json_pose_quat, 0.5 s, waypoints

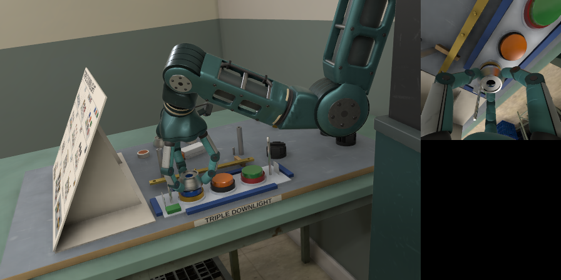R 202 343 883, -1 -1 -100, -97 -26 1, 45, tips 0 -31 152, 27 15 152, -27 16 152. Base. Camera -470 389 1219, 92 -13 -36, -19 -98 -11
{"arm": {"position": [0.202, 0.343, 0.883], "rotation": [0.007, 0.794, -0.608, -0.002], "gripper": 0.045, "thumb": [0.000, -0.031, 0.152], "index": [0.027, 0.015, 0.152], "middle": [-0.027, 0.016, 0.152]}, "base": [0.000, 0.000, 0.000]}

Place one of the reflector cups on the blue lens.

{"arm": {"position": [0.202, 0.343, 0.876], "rotation": [0.006, 0.794, -0.608, -0.002], "gripper": 0.031, "thumb": [0.000, -0.026, 0.151], "index": [0.020, 0.011, 0.150], "middle": [-0.020, 0.013, 0.150]}}
